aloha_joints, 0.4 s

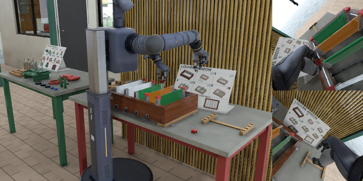R joints 74 118 -68 131 103 -55 -3, 341 -420 331, 0 0 -100, 96 30 0, 20, tips 15 22 124, 15 71 125, 7 44 74, -10 41 65, -21 39 59. L joints 74 24 -93 122 58 -57 26, 349 -69 180, 0 2 -100, -23 97 2, 8, tips 15 -30 124, 15 -61 125, 7 -45 62, -10 -43 56, -22 -42 51. Torso joints 724. Base. Camera -855 -1612 683, 52 81 -28, 84 -54 -1
[1.299, 0.421, -1.625, 2.133, 1.008, -0.989, 0.461, 0.08, 0.015, -0.030, 0.124, 0.015, -0.061, 0.125, 0.007, -0.045, 0.062, -0.010, -0.043, 0.056, -0.022, -0.042, 0.051, 1.299, 2.052, -1.181, 2.285, 1.790, -0.953, -0.050, 0.21, 0.015, 0.022, 0.124, 0.015, 0.071, 0.125, 0.007, 0.044, 0.074, -0.010, 0.041, 0.065, -0.021, 0.039, 0.059, 0.724, 0.000, 0.000, 0.000]

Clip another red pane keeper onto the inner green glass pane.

[1.255, 0.421, -1.651, 2.109, 0.958, -0.962, 0.451, 0.00, 0.019, -0.064, 0.109, 0.022, -0.029, 0.109, 0.007, -0.045, 0.062, -0.010, -0.043, 0.056, -0.022, -0.042, 0.051, 1.298, 2.050, -1.181, 2.283, 1.790, -0.953, -0.050, 0.21, 0.015, 0.022, 0.124, 0.015, 0.071, 0.125, 0.007, 0.043, 0.073, -0.010, 0.041, 0.066, -0.021, 0.039, 0.060, 0.724, 0.000, 0.000, 0.000]
